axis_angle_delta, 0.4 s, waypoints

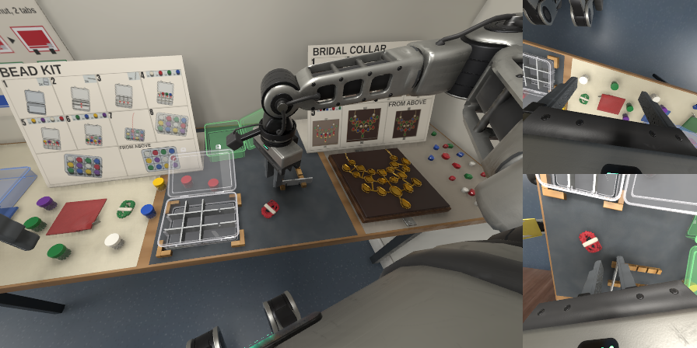R 381 -178 73, 0 0 -100, 99 14 0, 26. L 350 283 172, 0 0 -100, 20 98 0, 110. Base. Head -23 49. Camera 112 -31 432, 61 -26 -75, -39 -92 0

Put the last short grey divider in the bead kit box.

right position: 0.5 -6.6 0.0; rotation: 0.00 0.00 -1.00 22.0
left position: 0.0 0.0 0.0; rotation: -0.57 -0.78 0.27 0.1
base: 0.0 0.0 0.0
